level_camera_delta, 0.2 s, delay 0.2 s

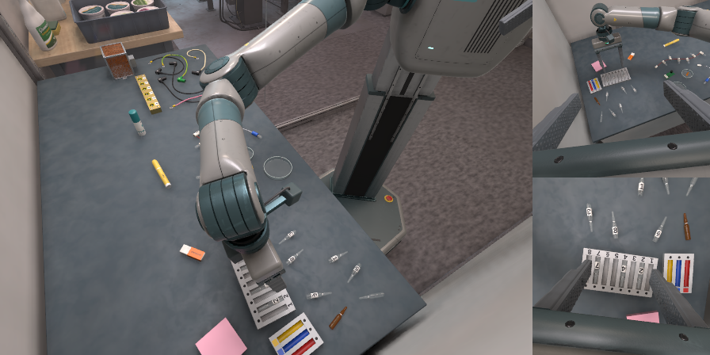R 15 532 202, 20 97 10, 42 0 -91, 90. L 368 154 342, -74 64 -19, -26 -1 97, 128. Camera 652, 1 78 62, 100 -2 0

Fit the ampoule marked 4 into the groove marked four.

done
